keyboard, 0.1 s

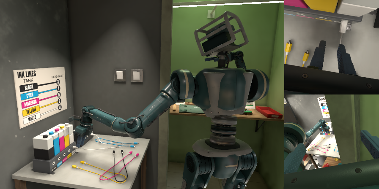R 478 7 1373, -97 14 -21, -21 0 98, 110. L -355 489 1054, -29 96 5, 28 3 96, 24. Base. Camera 570, 0 18 98, 100 -1 0

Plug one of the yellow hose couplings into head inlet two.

L> d12 f1 s18 k1 e2
